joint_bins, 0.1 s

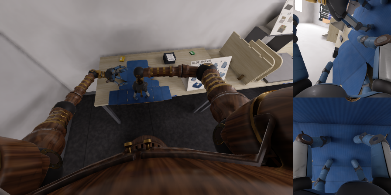R joints 31 68 -104 102 64 -81 32, 592 -28 21, 1 1 -100, 71 70 1, 101, tips 0 -59 178, 60 -1 179, 0 61 179, -60 -1 179. L joints 38 50 -75 52 134 -80 -40, 751 88 116, -8 -99 -14, -88 14 -45, 112, tips 0 72 179, 140 0 161, 0 -59 179, -101 8 179. Torso joints 364. Base. Camera 103 -9 811, 49 -7 -87, -15 -99 0

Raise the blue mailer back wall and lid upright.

128 128 128 128 128 128 128 131 128 128 128 128 128 128 128 128 128 128 128 128 139 124 124 144 121 133 121 147 128 128 128 128 128 128 128 128 128 129 125 128 128 128 128 128
